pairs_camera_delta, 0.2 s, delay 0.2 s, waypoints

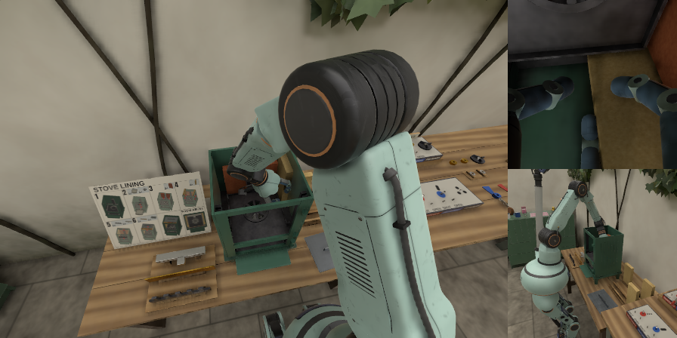R 92 89 719, 49 41 77, 27 -91 31, 40, tips 0 -28 147, 24 14 147, -26 12 147. Base. Head -10 49. Camera 875, 0 -65 -76

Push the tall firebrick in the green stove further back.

position x=-1 y=-3 z=+2 rotation rx=+0.1 ry=+0.0 rz=+0.3 grip=-1 thumb thumb_x=+0 thumb_y=+0 thumb_z=-1 index index_x=-1 index_y=+0 index_z=+0 middle middle_x=+3 middle_y=+4 middle_z=+0 | base forward=+0 left=-1 turn_left=+0.0 | head pan=-0.1 tilt=-0.1
